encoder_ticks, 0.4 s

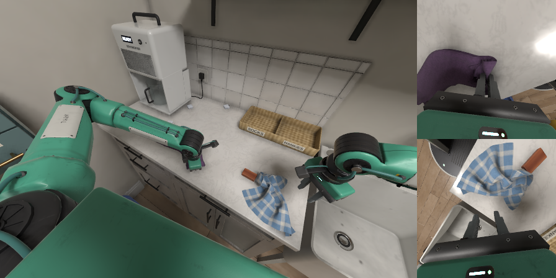R joints 103 51 -106 131 -89 79 -49, 428 -194 123, 1 1 -100, 79 61 1, 35. L joints 88 52 -111 131 62 -79 28, 448 229 18, 19 12 -97, -81 -55 -22, 7. Torso joints 699. Base. Head 22 46. Camera 129 30 576, 64 26 -72, 37 -93 0
3215,2628,837,3536,1038,2952,1492,35,3051,2636,787,3533,2753,1146,2367,7,699,0,0,2048,2298,2572

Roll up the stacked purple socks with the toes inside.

3215,2628,837,3537,1038,2952,1493,35,3074,2684,842,3460,2978,1181,2228,6,699,0,0,2048,2297,2572
